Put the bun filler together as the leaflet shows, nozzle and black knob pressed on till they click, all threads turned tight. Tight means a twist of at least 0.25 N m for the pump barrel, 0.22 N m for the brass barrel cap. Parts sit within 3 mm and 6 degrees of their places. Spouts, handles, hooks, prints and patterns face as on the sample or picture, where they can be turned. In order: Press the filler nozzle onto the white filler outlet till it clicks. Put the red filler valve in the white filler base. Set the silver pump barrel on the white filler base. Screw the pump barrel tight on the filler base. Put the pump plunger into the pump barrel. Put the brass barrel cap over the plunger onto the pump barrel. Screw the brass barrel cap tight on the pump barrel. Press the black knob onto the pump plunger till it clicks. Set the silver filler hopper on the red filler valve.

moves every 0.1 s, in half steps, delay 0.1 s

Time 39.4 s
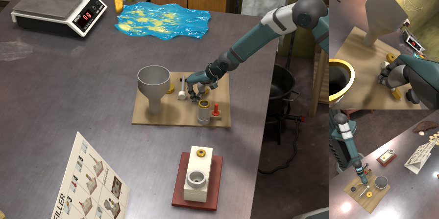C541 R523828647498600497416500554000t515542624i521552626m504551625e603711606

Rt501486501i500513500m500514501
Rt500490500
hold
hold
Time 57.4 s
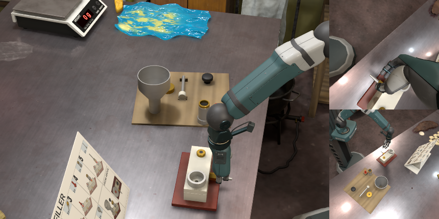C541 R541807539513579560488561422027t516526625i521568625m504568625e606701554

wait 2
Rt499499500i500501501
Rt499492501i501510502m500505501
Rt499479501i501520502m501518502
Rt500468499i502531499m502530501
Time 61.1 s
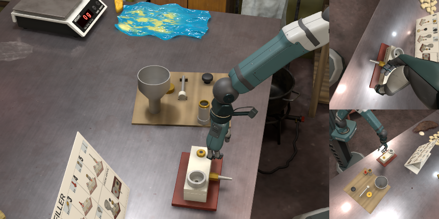C541 R541803559526584547445553435036t515522624i524572625m507575625e613693565

R500496555495534510500t500502500i500498500m500499500
R500496555496534512500t501509498i500495499m500496499
R500494555496534512500t500503500i500498500m500498500
R498496556496536512500t501510498i499494499m500495499
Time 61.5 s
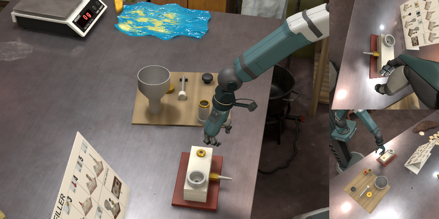C541 R541802570529588537426545450031t515524624i524569625m506571625e616691570

R498498556496536512500t499497501i500502501m500500501
R500498555496534512500
R500498557496534512500t499494501
R500500557494534513500m500501500
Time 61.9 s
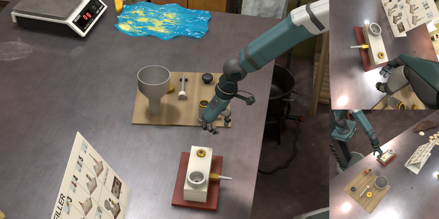C541 R541802581530592525412537470026t515527624i523568626m506568625e619689575

R500500557494534513500t500499500
R500500557494534513500
R500498557494534515500
R501498559494532515500
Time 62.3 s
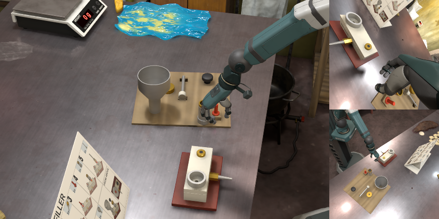C541 R540802592526596513404527493030t515524624i524569626m507569625e622688579

R503500558494532515500
R503500558494534515500
R503500558494534515500
R503500558494532515500
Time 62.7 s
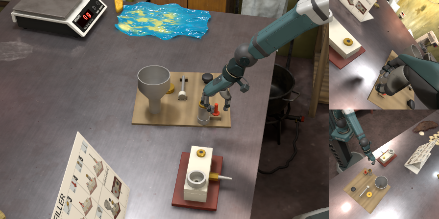C541 R540802605516599502403515520030t515524624i524569626m507569625e624687583

R503502558492532515500
R503504560493532517500
R503508560493532517500
R502514556493530517500
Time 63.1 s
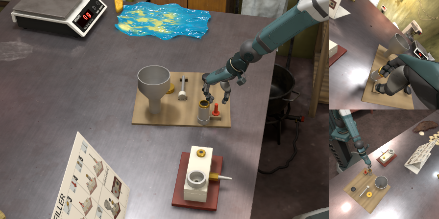C541 R540802616506600495408507539030t515524624i524569626m507569625e625687586

R502522550494526515500
R503528533497516510500
R503530514
R502520506
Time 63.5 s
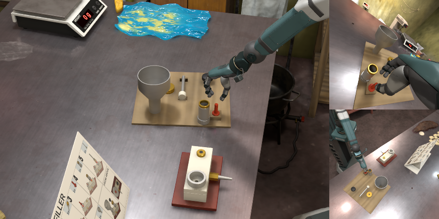C541 R540806625494599491417500556030t515524624i524569626m507569625e623690591

R501506502500500500500
hold
R502500499
hold
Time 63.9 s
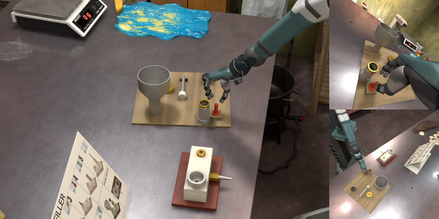C541 R540809626494599491417500556030t515524624i524569626m507569625e621691592

hold
hold
hold
R501510502t500503500i500497500m500499500
R501522504t501509498i500494498m500495498
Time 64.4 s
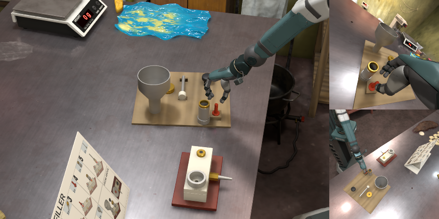C541 R540809626494599491417500556030t515524624i524569626m507569625e621691592

R501532504t501504499i500497499m500498499
R503536501t501510497i499494498m500494498
R502532499t500499501i500500501m500500501
R500524500t500507499i500497500m500497500
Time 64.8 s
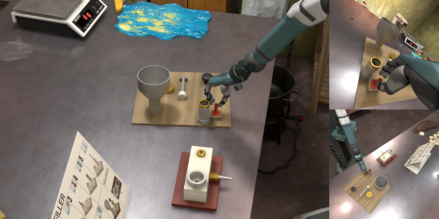C541 R540816626494599491417500556016t516533622i523563624m507565624e618693594

R500512500t501513496i499493498m499494498
Rt499495501i500502500m500501501
hold
Rt499487503i501507502m501505502
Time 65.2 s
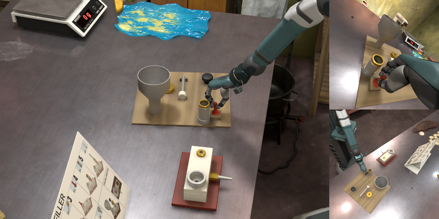C541 R540818626494599491417500556012t516536622i523561624m506563624e616695595

Rt500495502i501503501m500502501
Rt500504500i500496500m500495500
Rt500507500
Ri500495500m500494500
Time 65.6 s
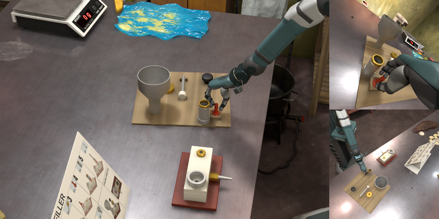C541 R540818626494599491417500556019t515529624i524564625m506564626e616695595

Rt500504500i500496500m500495500
Rt500504500i500496500m500495500
Rt500504500i500495500m500494500
Rt500499500i500495500m500499500
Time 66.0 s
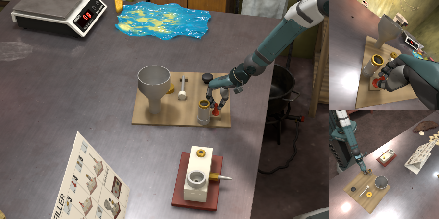C541 R540818626494599491417500556008t515535624i524558625m507558626e616695595

Rt500499500i500495500
hold
Rt500507498i500499499m500496498
Rt501510497i499499499m500494498
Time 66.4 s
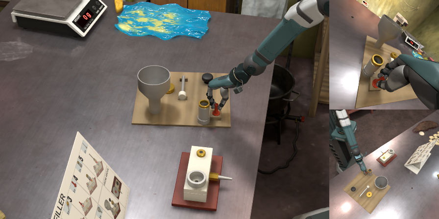C541 R540818626494599491417500556008t515533625i524554626m507557626e616695594

Rt501509498m500496499
Ri499498499m499496499
hold
hold
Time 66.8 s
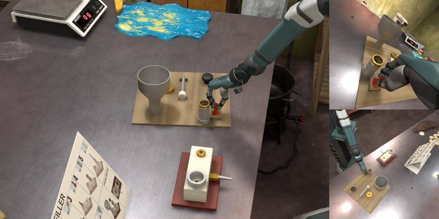C541 R540818626494599491417500556005t516536624i524556625m506556626e616695594

R500486500i500497499m500495498
R503468497t500507498
R510450486
R516438473500496500500t500508498
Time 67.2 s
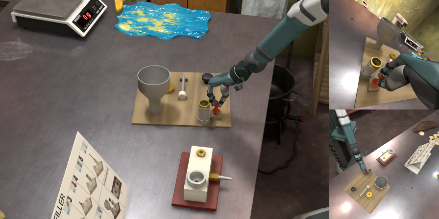C541 R541814625494599491417500556005t516536624i524555625m506556626e618693593

R518434454500492500500i499497499
R514438434500488500500
R501452415501482502500t500508497
R489466405503478501500t500509497i499496498m500494497
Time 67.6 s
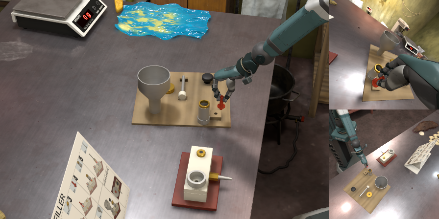C541 R544800614494599491413499550005t516536625i524555625m506556626e629685586

R477478400502476499500
R470486398500474500500i499496499
R465490398501474502500
R465494396501476502500
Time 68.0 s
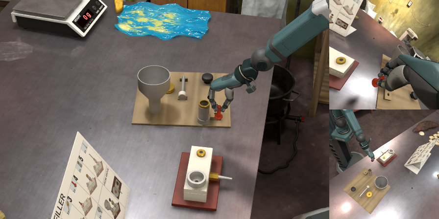C541 R539796594495600492406498533005t516536624i524555625m507556626e633683579

R465496396501476502500
R463496398501476502500
R465496398501476502500
R465494398499478503500
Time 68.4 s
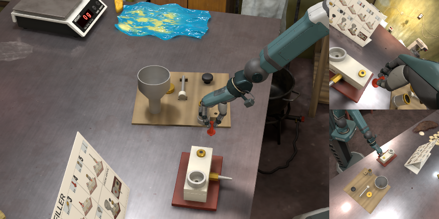C541 R532795573495600492401497516005t516536624i524555625m507556626e629684574

R465494398499478503500
R467494397501478502500
R467494397499480503500
R470494398499480503500
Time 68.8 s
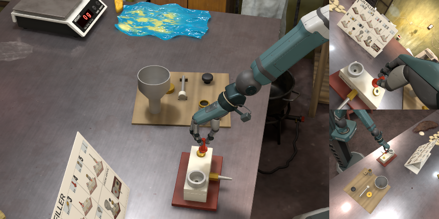C541 R524793550495600492400495498005t516536624i524555625m507556626e623687567

R476498409501482502500
R481504424499486503500
R490514453499492503500
R497522480
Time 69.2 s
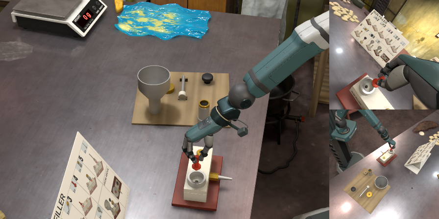C541 R520794535495599491401494488005t516536624i524555625m507556626e619690563

R500516494
hold
hold
hold
R500500500
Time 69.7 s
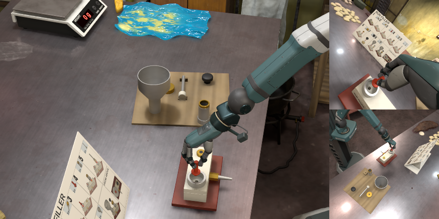C541 R520796534495599491401494487005t516536624i524555625m507556626e617691561

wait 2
R502514499502498499500t499509497m499494497
R502528499504494499500
R502534499504496499500
R503530501502498499500
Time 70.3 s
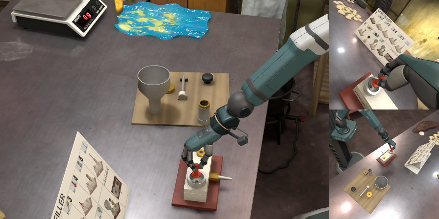C541 R520800533495600493401494485005t515536624i524555625m506556626e616692561

R503518501502498499500
hold
hold
R500500500
R500504500
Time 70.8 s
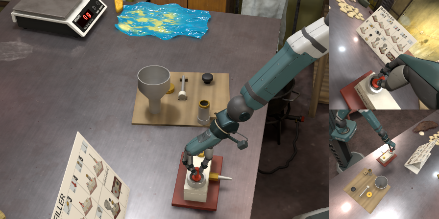C541 R520803534496600494401495484005t515536624i524555625m506556626e614693561

R500510500
R500512500
R500512500
R500512500
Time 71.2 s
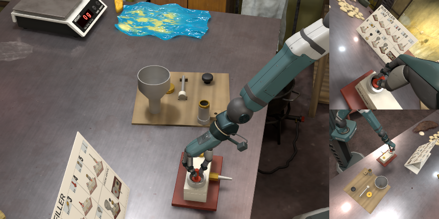C541 R520805534496600494401495484005t515536624i524555625m506556626e613694560

R500510500
R500510500
hold
hold
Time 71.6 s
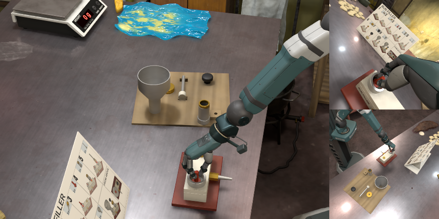C541 R520807534496600494401495484004t515536624i524555625m506556625e612695560

Rt499507498i499497499m500495498
Rt500503499i500499499m500498499
Rt500499500i500501500m500501500
Rt500497500i500503500m500503500
Rt500495500i500505500m500505500
Rt500484500i501517500m500517500
Rt500477500i500525500m500523500
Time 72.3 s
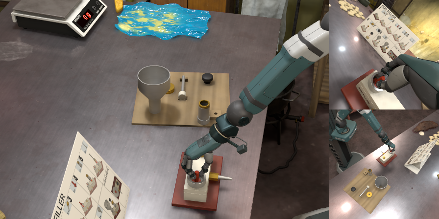C541 R520808534496600494401495484013t515532624i524559625m507560626e611695560

Rt500482500m500520500
hold
hold
hold
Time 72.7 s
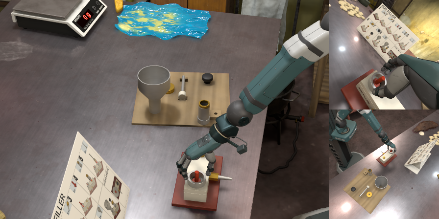C541 R520808534496600494401495484055t515512624i524582625m507582626e611695560

hold
R500498500
R501486502
R499470504
R501462515503500501500
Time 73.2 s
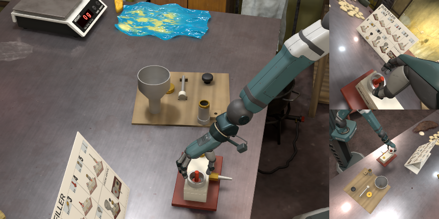C541 R520806534496600494401495484056t515511624i524583625m507582626e612695560

R503464528505498503500
R507476552510496503500
R509492575515496506500
R511502594517496507500
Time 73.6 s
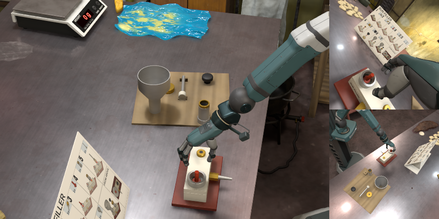C541 R521799542494600499402494482056t515511624i524583625m507582626e617691563

R512506604519496506500
R511506608521496506500
R512506610523496505500
R512506610523496505500
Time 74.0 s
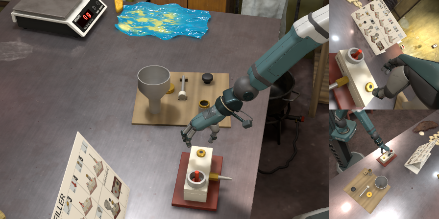C541 R523800564489598513403492478056t515511624i524583625m507582626e619689569

R512506610523496505500
R512506610525498504500
R513506612524498502500
R512506610523498501500
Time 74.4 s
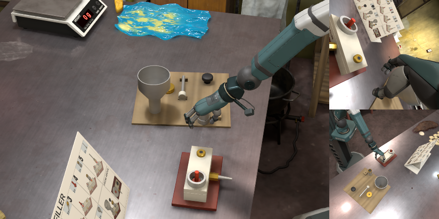C541 R526802587485594529404492474056t515511624i524583625m507582626e621688576

R512506610525498500500
R510506604523498499500
R511504595521498499500
R508504573516498499500
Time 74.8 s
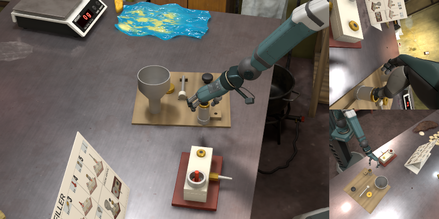C541 R528803610485588544404497472056t515511624i524583625m507582626e620689582

R506502549510500499500
R505500526506500500500
hold
hold
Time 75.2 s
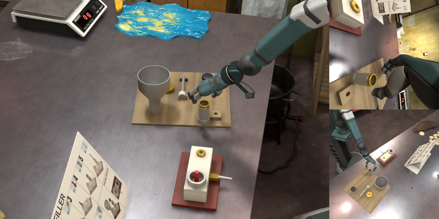C541 R529803619485585551404500471056t515511624i524583625m507582626e619690586

hold
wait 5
R500516500t500503500i500499500m500498499
R501532502t500507499i500497500m500496499
R501544502t500502500i500499500m500499500
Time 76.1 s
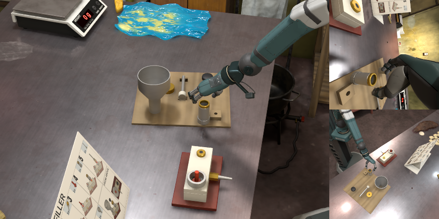C541 R529805619484585551404500471054t515513624i524582625m507581625e617692586

R503548501t500505500i500497500m500498500
R502542499t500501500i500499500
R500530500t500505500i500497500m500497500
R500516500t500498500i500499500m500499500
